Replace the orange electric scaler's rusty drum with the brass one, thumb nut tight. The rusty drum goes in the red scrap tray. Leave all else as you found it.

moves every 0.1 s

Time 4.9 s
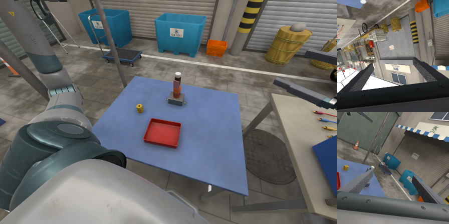C550 R595556342446507584575459552128e628620235 L440516401584507554446493584128e387594345

R500499498500500500460 L500499498500500500460
R498504501498502501460 L507504500501502502460
R496511505495505501460 L519512504501505505460
R493521509491509502462 L533521508502509509475
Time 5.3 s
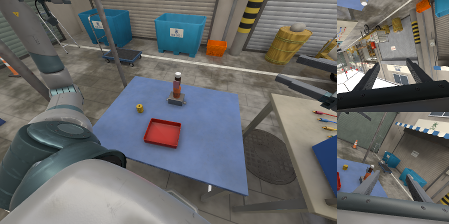C550 R594559343449510585577462551071e628620235 L444519402585510551449490586072e387594346

R491528512488512503500 L545528511503513513500
R489533514486514504500 L552533510504515515500
R488535515484516504500 L555535509505516516500e514494513
R488536515484516504500 L556535506506517515500
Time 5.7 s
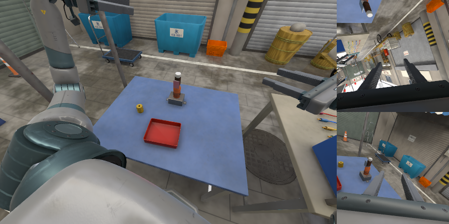C550 R590571348463523590587474542057e626622236 L462531406590524536468478592070e390592348

R488536515484516504500 L557534504506517515500
R487536515484516504500 L557533502506517515500
R487536514484516503500e478504529 L555532500506517516500
R487536513484516503500 L554531498506517516500e534490522
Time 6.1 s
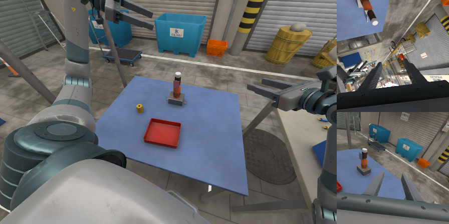C550 R589575356480540590595485528057e623615246 L485534410590539519494468595070e401580357

R487536513483516504500 L553530496507517515500e538491522
R487536513483516504500 L552530495507517515500e541493521
R487536513483516504500 L550529494507516515500e543492520
R486537512484516504500e481494528 L548529493508516515500
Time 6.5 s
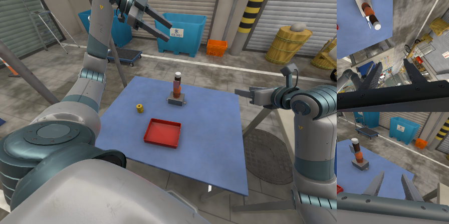C550 R581597359494557582599494512057e611624255 L499554407584554505519462590070e411586362

R486536512484516504500e492485525 L547528492508516515500
R487536511484516503500e500478524 L545528491508517515500e533483514
R487536511484515503500e502474525 L544527491508517515500e529479513
R487534510484515503500e499474525 L541527491508516515500e525476512
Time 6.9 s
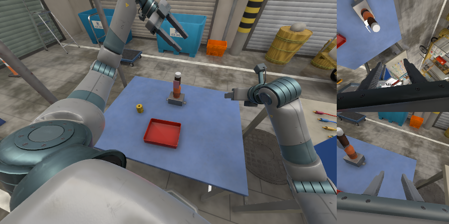C550 R576610364506572570600498493057e609618263 L515565404572569494545460580070e423581367

R487531509485514504500e496476525 L539526491508516514500e529477511
R488527507487512503500e495478522 L536525492508516514500e530476510
R490523506489510503500e496481518 L534525492508516515500e533477509
R494515504493507502500e498485513 L532525493509516515500e534475508
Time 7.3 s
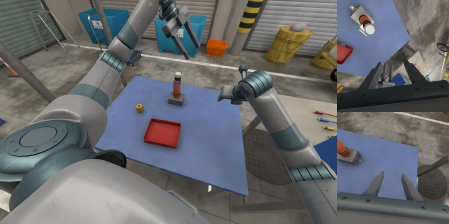C550 R572620367513582556598500478057e608610271 L528574402557581488566463565070e434572370

R497507501e499491507 L531524493509516515500e536476506
L529523494509516515500e537475505
L527522495509515515500e539474504
L525521497509515515500e539474502
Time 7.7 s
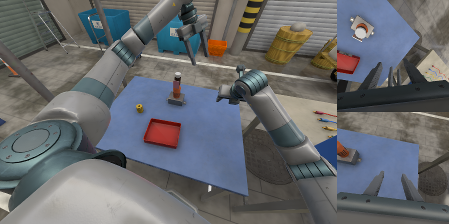C550 R571622367513583554597500476057e607608273 L538583400538592488584471547070e446563372

L522520498509515515500e540477500
Re500500500 L520519500509515516500e542476498
L519517501509515516500e544475496
L517515502509514516500e543476494
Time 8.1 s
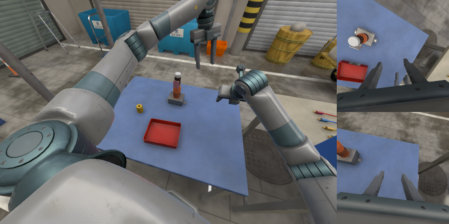C550 R571621367513583554597500477057e607608273 L545590401518598492595485527070e459555372

L515513503508513515500e540476492
L512510504507511513500e538480492
L509507504506509510500
L506504502505506507500
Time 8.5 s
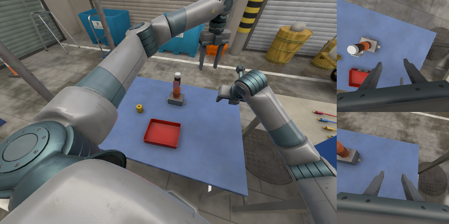C550 R571622367513583555597500477057e607608273 L549595403502600498599498514070e471548370

hold
hold
L500499499500501500500
hold
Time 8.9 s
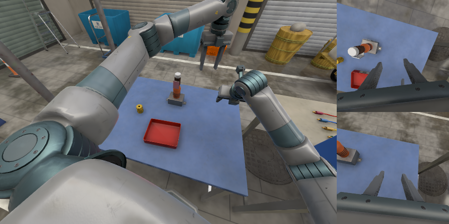C550 R571622367513583554597500477057e607608273 L550595403500600500599500512070e474547369

hold
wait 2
L499498498
R500498498 L499498497
hold
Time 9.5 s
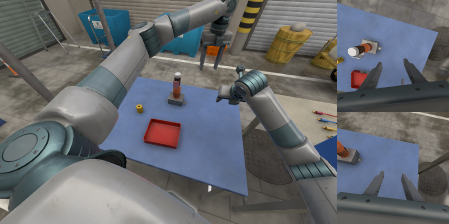C550 R571622367513583554597500477057e607608273 L550595403500600500599500512070e474547369

L500498497
hold
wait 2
B499504500
B495514500
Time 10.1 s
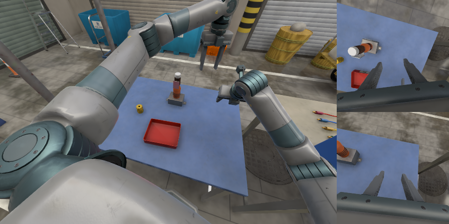C550 R571622367513583555597500477057e607608273 L550595403500600500599500512070e473547369

B489528500
B484540500
B480549500
B479553500
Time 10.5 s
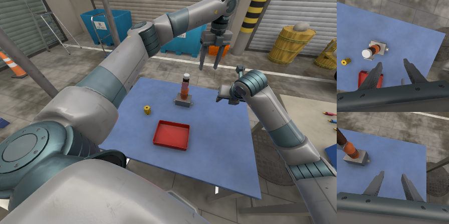C550 R570616369513583555597500476057e606603274 L549589405500600500599500511070e473542372

B480552500
B483545500
B486534500
B492520501
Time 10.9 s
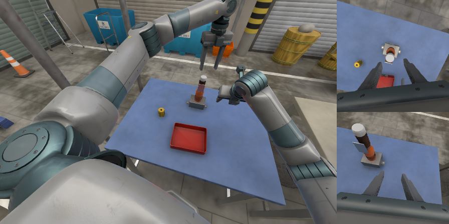C550 R576617370513583554597500477057e613603275 L554590405500600500599500511070e480542371

B497507501
hold
hold
hold
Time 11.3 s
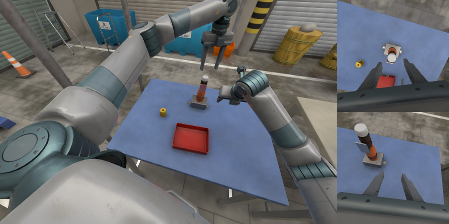C550 R578613366513583554597500476057e613599271 L558586402500600500599500511070e481538369

hold
hold
hold
hold
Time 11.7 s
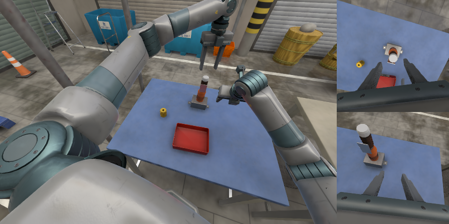C550 R577613366513583554597500476057e613599271 L557586402500600500599500511070e480538369

hold
hold
hold
L499510499500503500490
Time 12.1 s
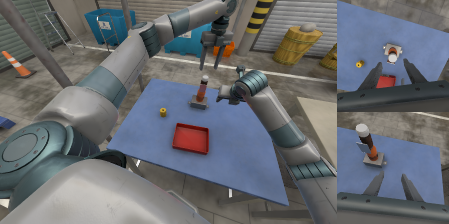C550 R577613366513583554597500476057e613599271 L556586402500600500599500511070e480538369

L499523499500506500500
L499535500500508500500
L500538500500509500500
L499534500500508500500
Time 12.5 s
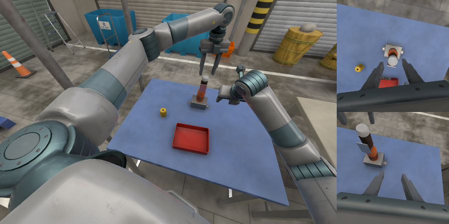C550 R577613366513583554597500476057e613599271 L556596402500600500600500502060e479544370

L500527499500507500500
L499515498
L500506498
hold
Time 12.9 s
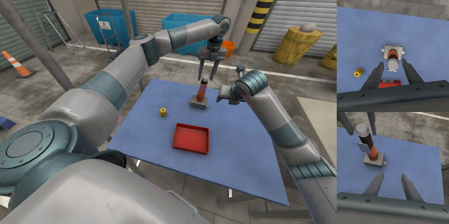C550 R577613366513583554597500476057e613599271 L556604402500600500600500496060e478548370

L500499499501500500460
L500499499501500500460
L500499498500500500460
L499499498500500500490
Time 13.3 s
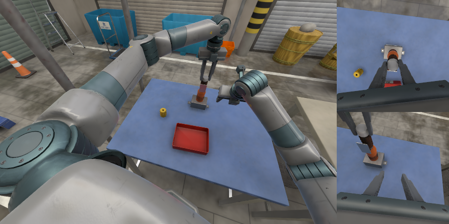C550 R577613366513583554597500476057e613599271 L556604402500600500600500496036e478548370

L499499498500500500490
L499499498500500500490
hold
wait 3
L499499498500478500500
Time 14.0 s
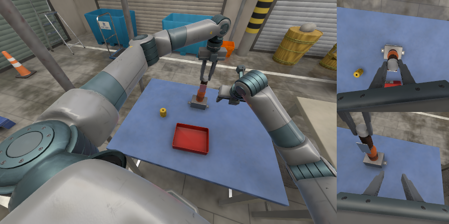C550 R577613366513583554597500476057e613599271 L556604402500600500600500496036e478548370

L499499498500455500500
L499499498500439500500
L499499498500435500500
L500498498500434500500
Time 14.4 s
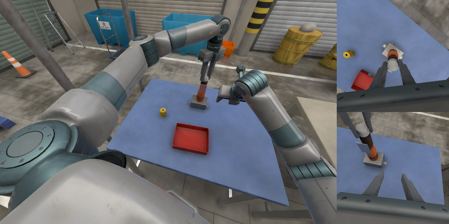C550 R577613366513583554597500476057e613599271 L556604402500600500584500554036e478548370

L500498498500433500500
L500498498500434500500
L500498499500434500500
L500498499500434500500
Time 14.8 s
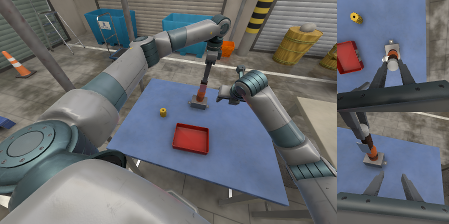C550 R577613366513583554597500476057e613599271 L556604402500600500519500598036e478549370

L500498499500434500500
L500498499500434500500
L500498499500434500500
L499498499500434500500
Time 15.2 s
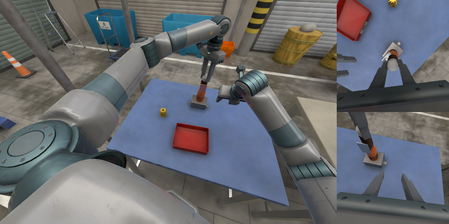C550 R577613366513583554597500476057e613599272 L556604402500600500443500582036e479550370

L499498499500434500500
L500498499500434500500
L500498499500434500500e507507498
L500498499500434500500
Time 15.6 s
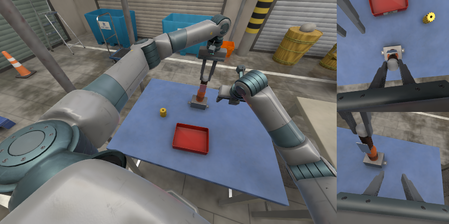C550 R577613366513583554597500476057e613599271 L556604402500600500401500516036e479552369

L500498499500434500500
L499498499500434500500
L499498499500434500500
L499498499500434500500
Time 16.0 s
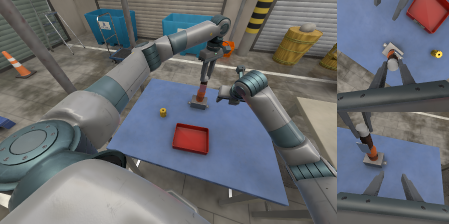C550 R577613366513583554597500476057e613599271 L556604402500600500420500440036e480554369

L499498499500434500500
L499498499500434500500
L499498499500438500500
L499498499500456500500
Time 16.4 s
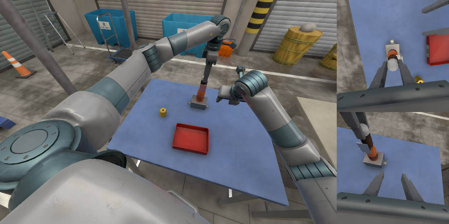C550 R577613366513583554597500476057e613599271 L556604402500600500486500401036e480556369

hold
hold
hold
hold
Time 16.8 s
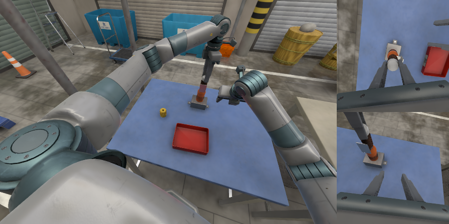C550 R577613366513583554597500476057e613599271 L556604402500600500506500400036e480556369

L499498499500500500516
hold
hold
hold
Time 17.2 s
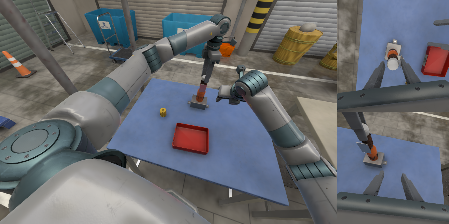C550 R577613366513583554597500476057e613599271 L556603402500600500506500400052e480556369

L500500498500504500500
L500500498500523500500
L500499498500545500500
L500498498501560500500e500489501
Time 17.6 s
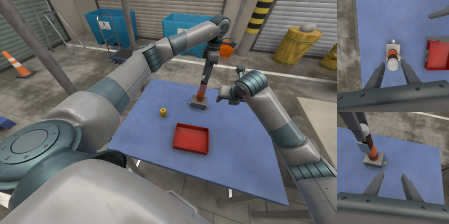C550 R577613366513583554597500476057e613599271 L556604402500600500483500402052e480555369

L500498498501566500500
L500498499500567500500
L500499499500568500500
L500499499500568500500
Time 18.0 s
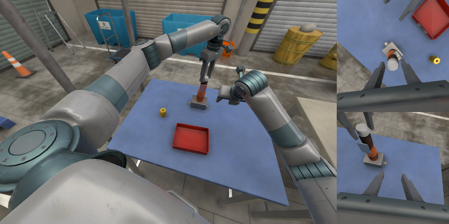C550 R577613366513583554597500476057e613599271 L556604402500600500417500444052e480552369

L500499498500568500500
L500498498500567500500
L500499499500567500500
L500499499500567500500
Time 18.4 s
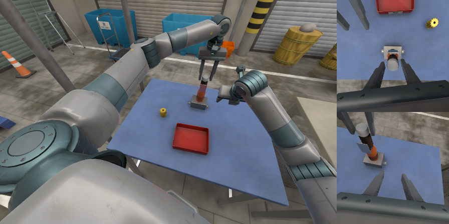C550 R577613366513583554597500476057e613599271 L556604402499600500403499523052e479550370

L500499499500568499500
L499498498500568499500
L499498498500568500500
L499498498500567500500
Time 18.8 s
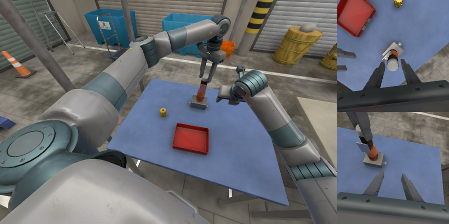C550 R577613366513583554597500476057e613599271 L556604402500600500451500587052e478549370

L500499499500567500500
L500499499500567500500
L500499499500568500500
L500499498500568500500
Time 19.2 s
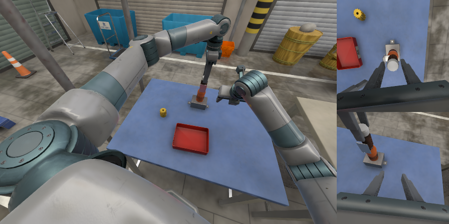C550 R577613366513583554597500476057e613599271 L556604402500600500530500595052e478548370

L500499498500568500500
L500499498500567500500
L500499499500567500500
L500499499500567500500
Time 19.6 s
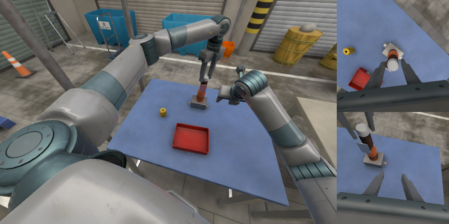C550 R577613366513583554597500476057e613599271 L556604402500600500590500543052e478547370

L500498499500568500500
L500498498500568500500
L500498498500568500500
L500499498500568500500
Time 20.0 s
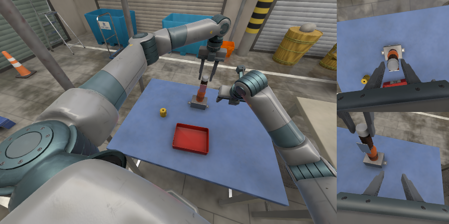C550 R577613366513583554597500476057e613599271 L556604402500600500593500462052e478546370

L500499499500564500500
L500499499500545500500
hold
hold
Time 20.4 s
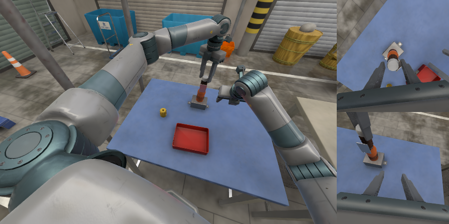C550 R577613366513583554597500476057e613599271 L556604402500600500556500417052e478546370

L500499498501501500460
L500499498501500500460
L499499498500500500463
hold
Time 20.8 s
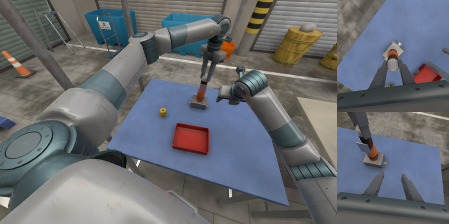C550 R577613366513583554597500476057e613599271 L556604402500600500555500416036e478546370

L499499499500496500500
L499499499500477500500
L499499499500455500500
L499499499500439500500
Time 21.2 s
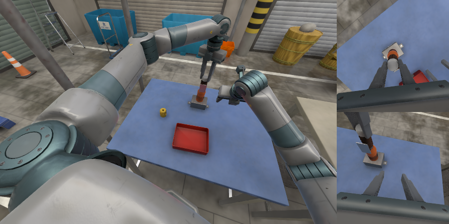C550 R577613366513583554597500476057e613599271 L556604402500600500579500439036e478546370

L499499499500434500500
L499499498500433500500
L499498498500432500500
L499498498500432500500
